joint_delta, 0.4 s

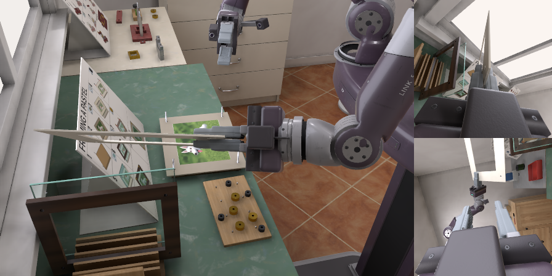R joints 35 38 13 112 -105 -94 106, 425 -182 379, 33 94 0, 0 0 -100, 44. L joints 14 3 44 107 -48 -61 67, 548 165 406, 88 -44 -17, -18 -65 73, 7. Torso joints 809. Base. Camera 651 644 792, -17 -77 -62, -98 21 1

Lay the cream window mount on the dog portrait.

L496540494507407426638493 B500500500
